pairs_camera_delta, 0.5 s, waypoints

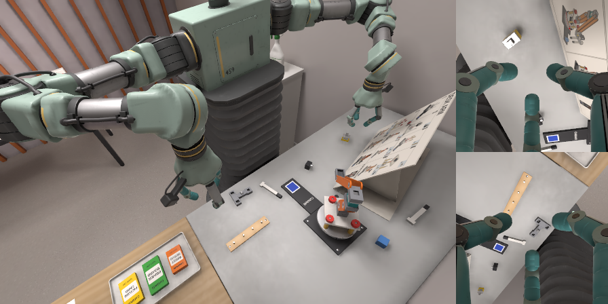R -46 98 485, 14 68 72, -56 -55 62, 50, tips 0 -33 146, 29 16 146, -29 17 146. L 521 -123 819, 14 68 72, 77 38 -51, 37, tips 0 27 146, 23 -13 147, -23 -13 146. Base. Camera 725, -14 -68 -72

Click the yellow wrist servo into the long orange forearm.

R: position x=+0 y=-1 z=+0 grip=+1 thumb thumb_x=+0 thumb_y=+0 thumb_z=+0 index index_x=+0 index_y=+0 index_z=+0 middle middle_x=+1 middle_y=-1 middle_z=+0 | L: position x=+12 y=+9 z=+78 rotation rx=-0.8 ry=-4.6 rz=-4.8 grip=+1 thumb thumb_x=+0 thumb_y=+0 thumb_z=+0 index index_x=+0 index_y=+0 index_z=-1 middle middle_x=+0 middle_y=+0 middle_z=+0 | base forward=+0 left=+0 turn_left=+0.0
